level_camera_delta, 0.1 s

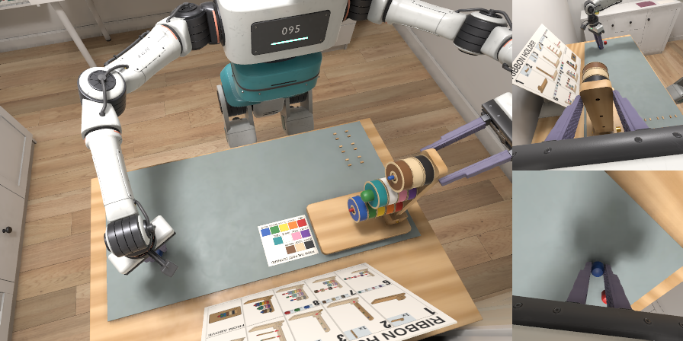R -260 771 187, -12 98 13, -72 0 -70, 25. L 362 529 303, -79 57 -21, -25 0 97, 60. Base. Camera 799, -1 88 48, 100 1 0

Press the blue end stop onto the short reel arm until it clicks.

R500500500500500500475 L500500500500500500490 B500500500
